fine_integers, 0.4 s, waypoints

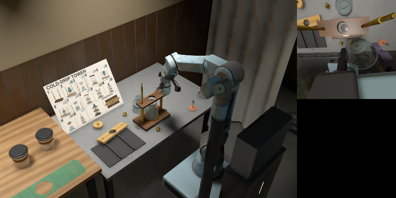R 441 -26 266, 35 5 -93, 14 -99 0, 57. Base. Camera -513 946 1285, 57 -52 -63, -67 -74 0
44122,-2622,26592,-30601,-2237,-5631,5656,0,0,0

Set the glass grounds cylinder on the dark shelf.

48781,1940,25246,-30484,-2498,-5700,4730,5,-20,0
